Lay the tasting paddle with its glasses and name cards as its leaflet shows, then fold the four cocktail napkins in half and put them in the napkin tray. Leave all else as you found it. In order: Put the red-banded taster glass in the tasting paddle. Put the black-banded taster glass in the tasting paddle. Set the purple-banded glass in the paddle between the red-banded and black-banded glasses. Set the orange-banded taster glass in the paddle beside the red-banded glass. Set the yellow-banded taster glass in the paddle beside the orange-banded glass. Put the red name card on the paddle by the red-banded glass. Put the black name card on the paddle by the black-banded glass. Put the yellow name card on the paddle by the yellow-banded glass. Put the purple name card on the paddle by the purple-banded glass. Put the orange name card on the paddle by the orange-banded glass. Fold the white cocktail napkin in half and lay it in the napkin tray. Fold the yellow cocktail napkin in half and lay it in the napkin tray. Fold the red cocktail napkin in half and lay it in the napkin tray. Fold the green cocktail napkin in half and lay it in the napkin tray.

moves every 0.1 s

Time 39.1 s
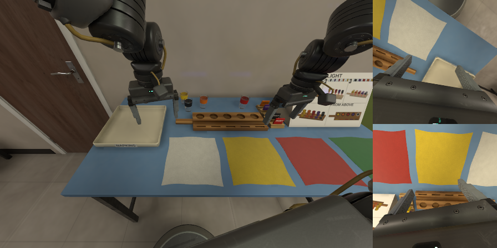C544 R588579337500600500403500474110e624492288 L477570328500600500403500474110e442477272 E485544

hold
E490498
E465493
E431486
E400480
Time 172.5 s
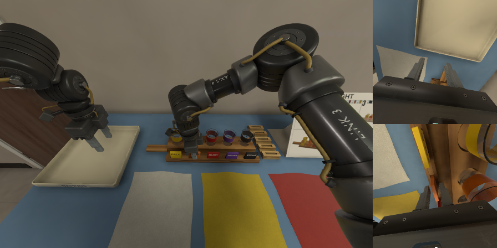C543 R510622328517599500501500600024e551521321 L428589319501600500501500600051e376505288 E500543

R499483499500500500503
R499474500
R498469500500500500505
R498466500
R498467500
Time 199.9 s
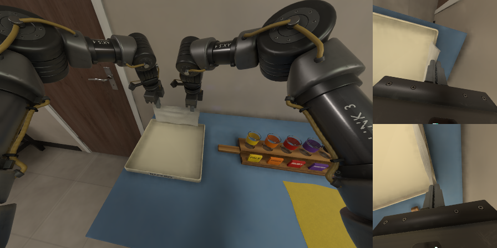C543 R509596378504597526515474595002e550514318 L465596385504597525515474595002e425515319 E500543

R499509497501500500500 L500509497501500499500
R498514495 L500514495502500499500
R498516493502500500500 L499516494502500499500
R498517491502500500500 L499517491502500499500
R498517489502500500500 L499516489502500500500e489503499
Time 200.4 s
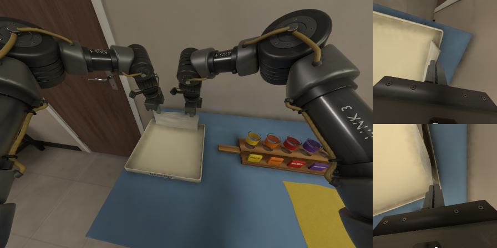C543 R508603374504596528515471595002e552517319 L465604381505596528515471595002e420519320 E500543

R498515487502500500500 L498514487503500500500
R498513485502500500500e503500501 L498513486
R498513485502500500500 L497513485502500499500
R498513485503500500500 L497513486503500499500
R498514485503500500500 L498514485503500499500
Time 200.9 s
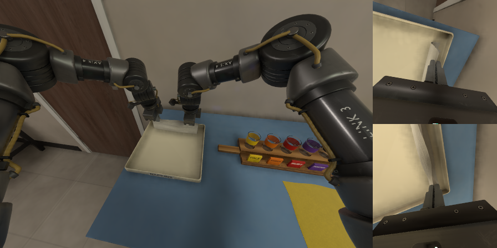C543 R507611367504594533515467593002e554518320 L463611374506594533514466593002e414521319 E500543

R498513486503500499500 L498514485503500500500
R498513486503500499500 L498513486503500500500
R497513486503500499500 L497513486503500500500
R497513486503500499500 L498513486503500499500
R498513486503500499500 L498513486503500499500
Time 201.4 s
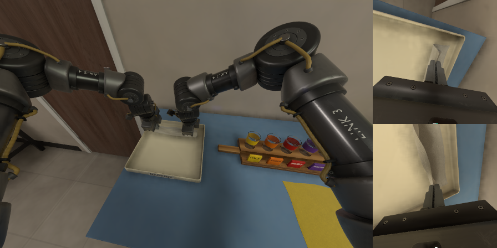C543 R506618360506592538514462591002e552521321 L462618367506592538514461591002e409524319 E500543

R499513485504500500500 L498513486504500499500
R498512486504500500500 L498512486504500500500
R498512485504500499500 L498512485504500500500
R497512485503500499500 L498512485503500499500e497505500
R498511486503500499500 L498512486502500499500
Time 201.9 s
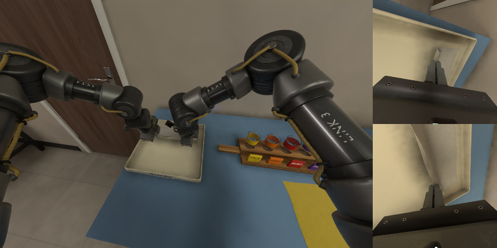C543 R504624352507590544514456589002e548524322 L461624359507589544514455588002e406528319 E500543

R498510488 L498510488502500500500
R499507491502500500500 L499507490502500500500
R499505493 L499505493
hold
hold
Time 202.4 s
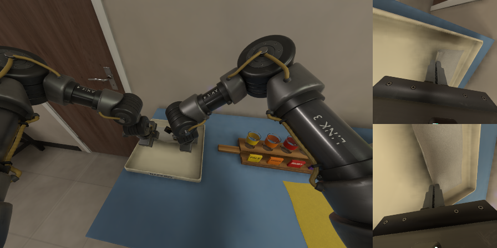C543 R504627349507589546514454587002e545526322 L460627356508588546514453587002e405530320 E500543

R500500500
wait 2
R500500500500500500520 L500500500501500500520
hold
L500500499500500500500
hold
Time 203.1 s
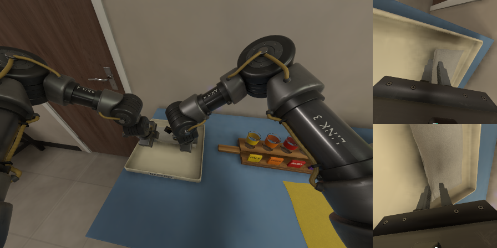C543 R504627349507589546514454587022e545526322 L460627356508588547514453587013e405530320 E500543

hold
hold
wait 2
R500493496 L499493497
R499486492 L499485492
R499479488 L500478487
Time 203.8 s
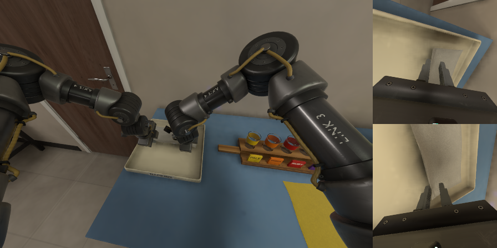C543 R504624347507589546514454588022e545524320 L460624354507588546514453587022e404527319 E500543

R501476484500500500504 L502475482499500500505
R507479481496499500500e509478493 L507479477495499501500
R513484478492498500509 L513484473491497501509
R518488476490497501500 L518489471489497501500e523480499
R520490475489497501504 L519490471489497501505e524480498
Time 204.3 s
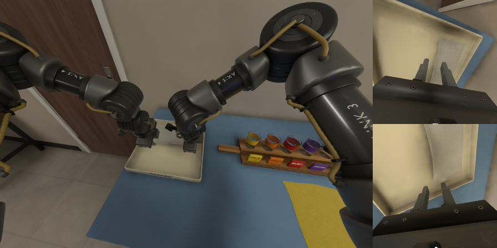C543 R508615337505592538512461591031e552514318 L465615342506593537511462592031e410517317 E500543

R521491475489496501500 L520490470489497501500
R520490474489496501505 L519490469489496501504
R520490474488497500500 L518491469489497501500
R521490474488497500505 L519490469488497501505
R520490475489497501500 L519490470489497501500
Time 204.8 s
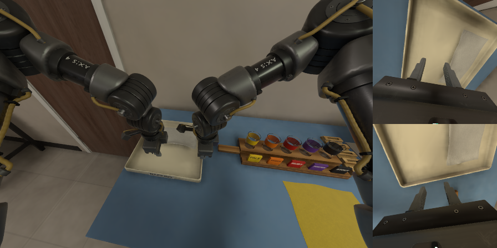C543 R519610324502598520506480598045e569509317 L474610326502598519506481598045e421509316 E500543

R520490474489497501503 L519490470489497501503
R519491476489497500500 L517491472490497501500
R516492479490497500500 L515492477491497501500
R512494484493498500500 L512494482493498501500e511495498
R509496489495499500500 L508496487494499500500e507495498
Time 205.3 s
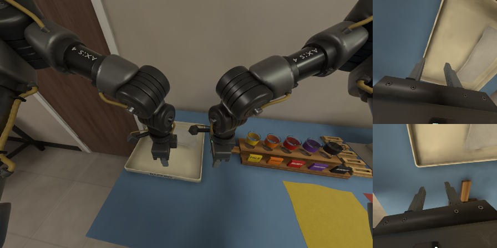C543 R528605312500600503501497600048e582507314 L483605313500600503501497600048e429506315 E500543

R505498494497499500500 L505497492e503498499
R501499498499499500503 L501499497499499500503
R499500499499500500500
hold
R500500500
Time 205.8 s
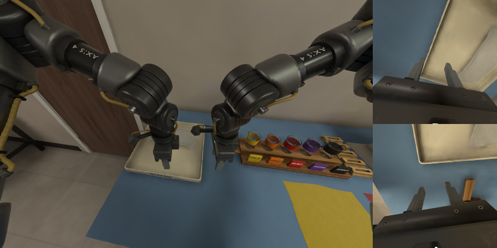C543 R529605311500600500500500600051e584507314 L484605311500600500500500600051e430505315 E500543

hold
hold
B500500502
B500500507
B500500516
B500500525
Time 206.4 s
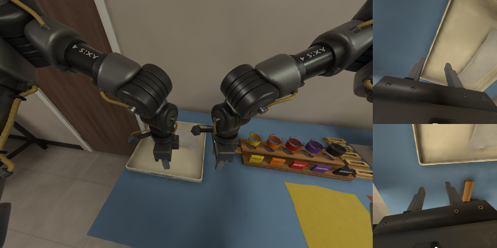C543 R529605311500600500501500600051e584507314 L484605311500600500500500600051e429506315 E500543

B500500534
B500500542
R499500500 L499500500 B500500550
B500500556
B500500561
